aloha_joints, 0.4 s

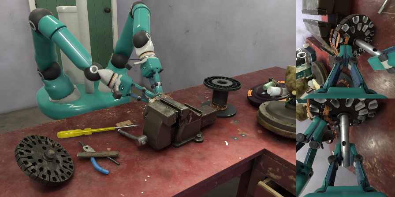R joints -16 34 107 104 24 -52, 586 65 82, 51 74 -43, -25 -35 -90, 16. L joints -21 30 93 -57 29 152, 648 70 120, 69 -9 -71, -72 -11 -69, 0. Torso joints 335. Camera 1311 -403 467, -77 49 -41, 53 85 1
[-0.373, 0.528, 1.624, -0.993, 0.504, 2.651, 0.00, -0.274, 0.602, 1.875, 1.814, 0.417, -0.906, 0.17, 0.335]

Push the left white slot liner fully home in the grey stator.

[-0.397, 0.458, 1.670, -0.966, 0.533, 2.633, 0.00, -0.272, 0.598, 1.881, 1.816, 0.421, -0.905, 0.58, 0.335]
